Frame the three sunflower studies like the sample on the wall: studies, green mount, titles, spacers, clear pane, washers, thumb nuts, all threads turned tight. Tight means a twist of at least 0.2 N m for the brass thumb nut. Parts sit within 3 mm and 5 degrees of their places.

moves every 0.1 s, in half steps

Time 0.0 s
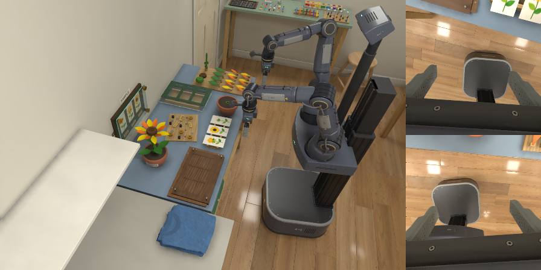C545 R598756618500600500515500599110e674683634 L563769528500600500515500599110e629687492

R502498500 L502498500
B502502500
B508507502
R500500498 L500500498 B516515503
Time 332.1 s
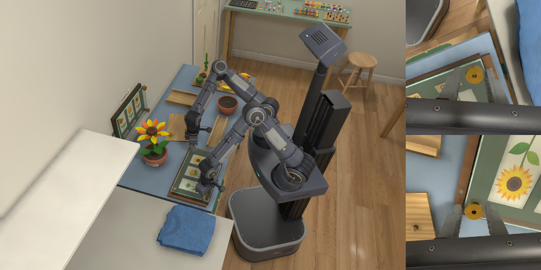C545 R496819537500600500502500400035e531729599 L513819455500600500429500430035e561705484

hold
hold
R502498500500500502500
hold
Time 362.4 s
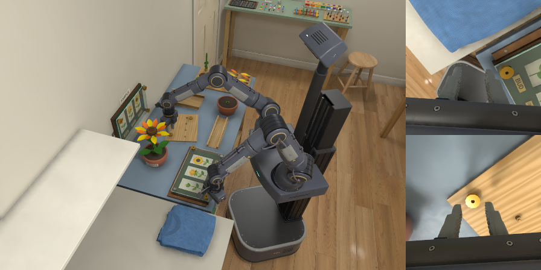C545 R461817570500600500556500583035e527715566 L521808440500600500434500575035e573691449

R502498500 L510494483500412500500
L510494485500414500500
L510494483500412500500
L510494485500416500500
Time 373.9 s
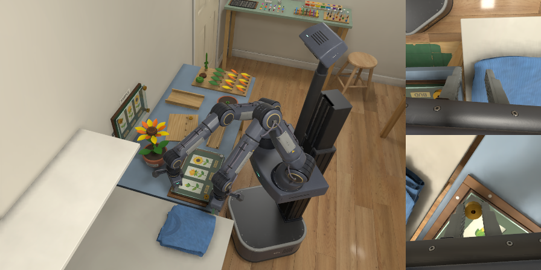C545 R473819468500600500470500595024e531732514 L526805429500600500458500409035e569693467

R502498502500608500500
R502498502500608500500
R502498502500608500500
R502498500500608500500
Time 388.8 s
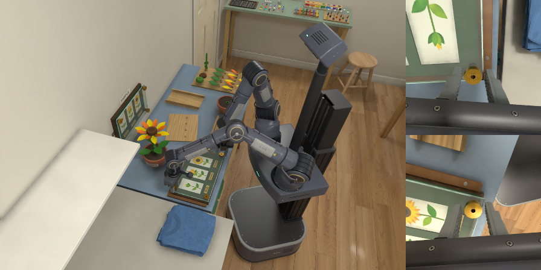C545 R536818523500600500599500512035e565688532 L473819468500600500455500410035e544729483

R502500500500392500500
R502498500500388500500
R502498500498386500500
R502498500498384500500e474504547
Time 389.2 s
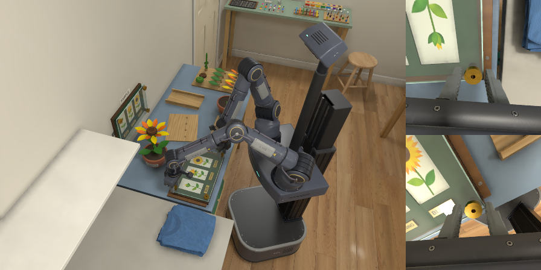C545 R536818523500600500560500580035e561687540 L473819468500600500455500410035e544729483

R502500500500386500500
R502500500500386500500
R502498498500386500500
R502498498500388500500
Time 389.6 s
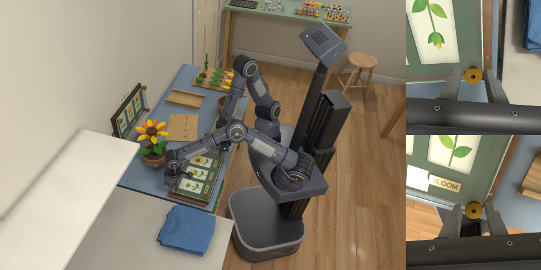C545 R536818523500600500481500598035e557688548 L473819468500600500455500410035e544729483

R502498500500388500500
R502500500500386500500
R502500500500386500500
R502498498500386500500
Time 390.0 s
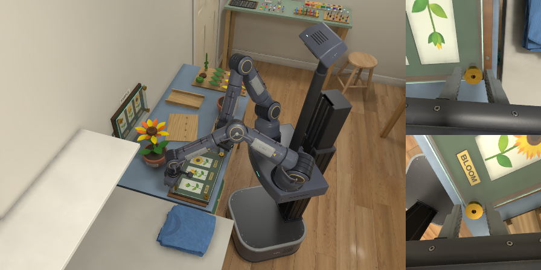C545 R536819523500600500415500553035e552690555 L473819468500600500455500410035e544729483

R502498500500388502500
R502498500500388502500
R502500500500386500500
R502500498500388500500
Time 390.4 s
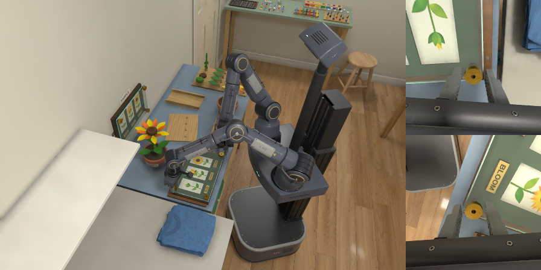C545 R536818523500600500403500474035e549693562 L473819468500600500455500410035e544729483

R502500498500388500500
R502498500500388500500
R502498500500388500500
R502500500500386500500
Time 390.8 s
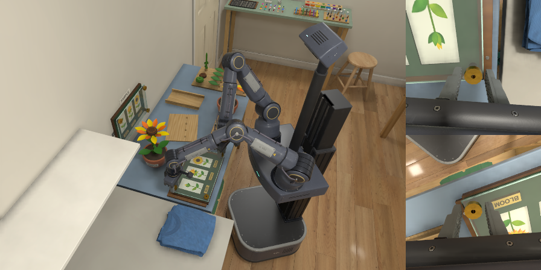C545 R536818523500600500453500412035e545696568 L473819468500600500455500410035e544729483

R502500498500386500500
R502500498500386500500
R502498500500384500500
R502498500500392500500
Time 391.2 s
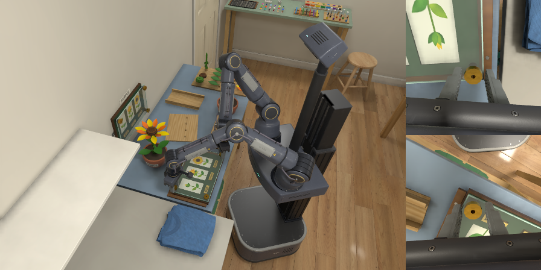C545 R536818523500600500533500406035e542700573 L473819468500600500455500410035e544729483

R502500498500416500500
R502504498500446502500
R502502498500474502500
R502500500
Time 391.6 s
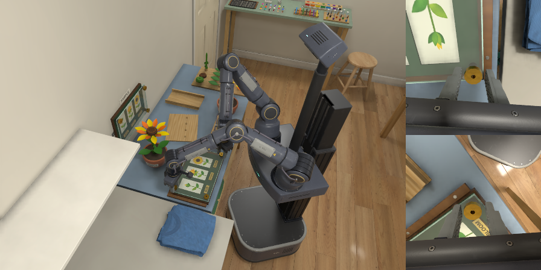C545 R536819523500600500563500422035e540702575 L473819468500600500455500410035e544729483

hold
hold
R502500498500500500465 L502500500500500500465
hold
hold
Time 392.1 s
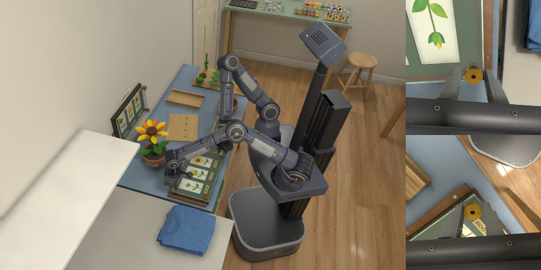C545 R536819523500600500563500422025e540702575 L473819468500600500455500410027e544729483

R502498500
hold
hold
R502498500500524500500 L502498498500524500500e498504500
R502498500500566500500 L502498498500568500500
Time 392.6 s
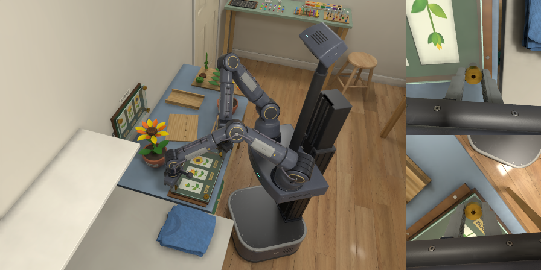C545 R536819523500600500558500419024e540702575 L473819468500600500450500413024e544729483

R502498498500598500500 L502498498500600500500
R502498498500606500500 L502498498500608500500
R502498498500606500500 L502498498500610500500
R502498498500610500500 L502498498500612500500
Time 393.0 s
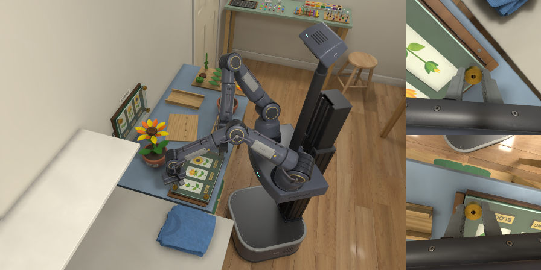C545 R536819523500600500490500401024e543698570 L473819468500600500405500470024e543727479

R502498498500610500500 L500498498500612500500
R502498498500608500500 L500498498500610500500
R502498498500610500500 L500496498500612500500e497498479
R502498500500610500500 L500496498500614500500
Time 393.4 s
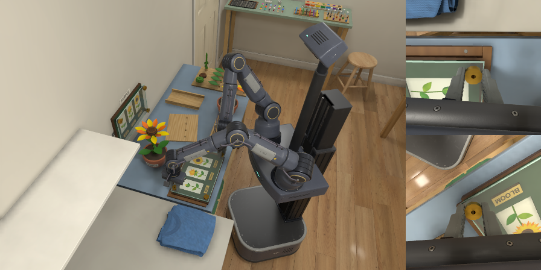C545 R536819523500600500422500437024e546695565 L473819468500600500412500548024e543725474

R502498500500610500500 L500496498500614500500
R502498500500608500500 L500496498500610500500
R502498500500610500500 L500496498500612500500
R502498500500608500500 L500496498500612500500
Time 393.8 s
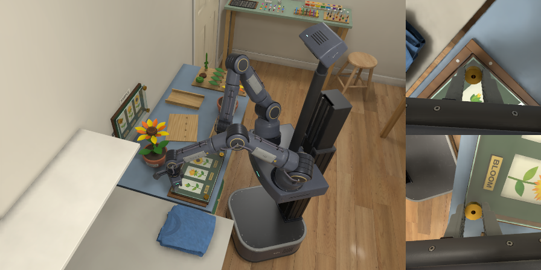C545 R536819523500600500401500511024e549692559 L473819468500600500474500597024e543724468

R502498500500610502500 L498496498500612500500
R502498500500608500500 L498496500500610500500
R502498500500608500500 L498496500500612502500
R502498500500610500500 L498496500500614502500
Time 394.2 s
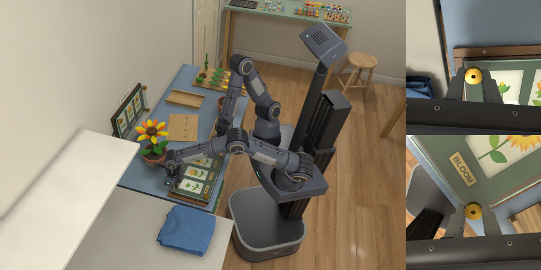C545 R536819523500600500438500578024e553690552 L473819468500600500552500585024e542724462

R502496500500608500500e515494474 L500496500500612502500
R502496500500610500500 L500496500500612502500
R502496500500608500500 L500496500500610500500
R502496500500610500500 L500496500500612500500
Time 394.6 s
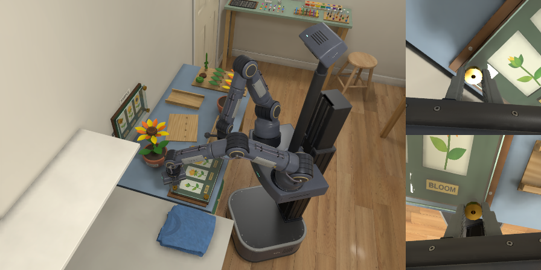C545 R536819523500600500511500599024e557688546 L473819468500600500597500522024e542724457

R502496500500608500500 L500496500500614500500e498506482
R502498500500608500500 L500496500500612500500
R502496500500608500500 L500496500500612500500
R502496500500610500500 L502496500500612500500
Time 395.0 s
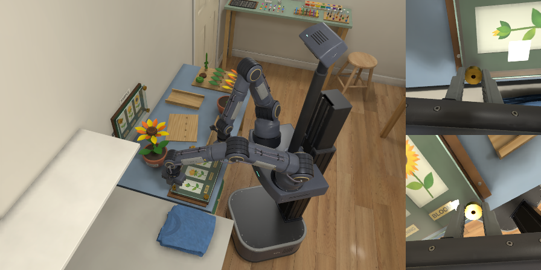C545 R536819523500600500578500562024e561688539 L473819468500600500583500445024e542725453

R502496500500608500500 L502496500500612500500
R502496500500606500500 L502496500500610500500
R502496500500584500500 L502496500500588500500
R502496500500542500500 L502496500500544500500
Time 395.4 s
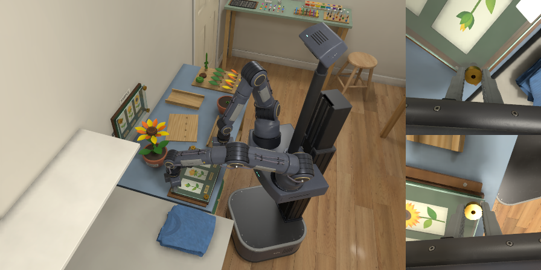C545 R536819523500600500600500495024e565688532 L473819468500600500524500403024e541727448

hold
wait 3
L502494500
L502492502
R504494500
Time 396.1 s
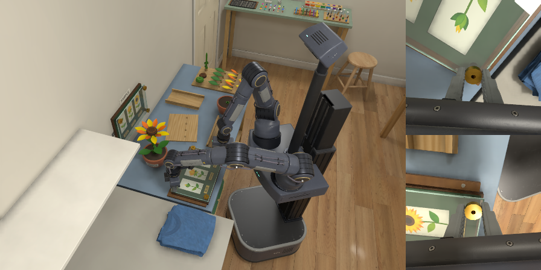C545 R536819523500600500599500489024e565688531 L473819468499600500518500402024e541727448

hold
L502494500
hold
R502496500500500500511 L502494500500500500511
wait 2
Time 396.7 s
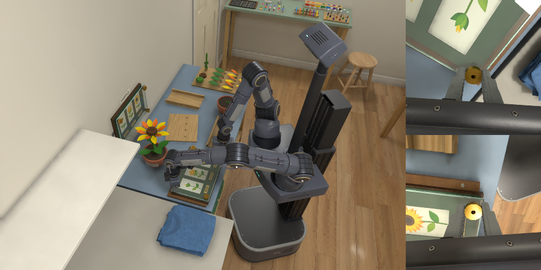C545 R536819523500600500599500489024e565688531 L473819468500600500518500402026e541727448

hold
hold
hold
R500500502500476500500 L502502500500476500500
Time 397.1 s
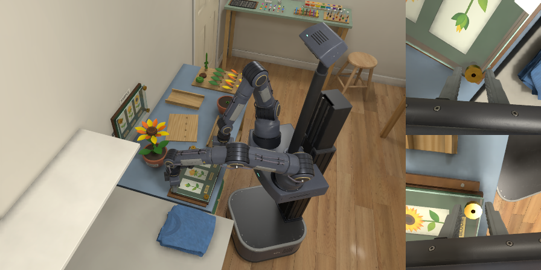C545 R536819523500600500599500489035e565688531 L473818468500600500518500402035e541727448

R502500502500434500500 L502500500500436500500
R502498500500404500500 L502498500500404500500
R502498500500392500500e479500540 L502498500500392500500
R502498500500392500500 L502498500500390500500
